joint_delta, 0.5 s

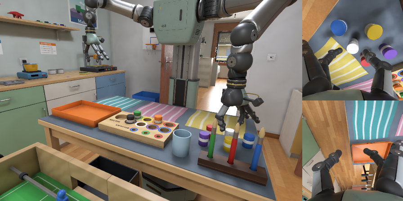R joints 124 56 -132 113 -70 12 44, 479 -338 270, 1 1 -100, -15 99 1, 56, tips 0 -38 145, 23 99 132, 0 36 147, -23 99 132. L joints 88 63 -124 90 -57 -2 -98, 458 463 65, -4 4 -100, 82 -57 -5, 51, tips 0 35 145, 23 -103 129, 0 -34 147, -23 -103 129. Torso joints 848. Base. Camera 1072 542 318, -77 -56 -29, -59 80 2

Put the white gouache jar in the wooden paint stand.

R500500500500500500500501t500499500i500504496m500500500r500504496 L473487498480526499496501t500501500i500500500m500500499r500500500 B500500500
